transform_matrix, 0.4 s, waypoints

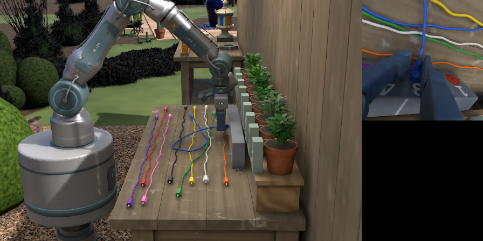R 578 55 44, 2 22 -97, 6 97 22, 22. Base. Camera 425 -1588 610, 0 95 -31, 100 -1 -3
matrix: -0.998 0.064 0.023 0.578 0.068 0.972 0.224 0.055 -0.008 0.225 -0.974 0.044; gripper: 0.022
base: 0.000 0.000 0.000

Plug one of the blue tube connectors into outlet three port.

matrix: -0.998 0.066 0.023 0.574 0.069 0.972 0.224 0.055 -0.007 0.225 -0.974 0.048
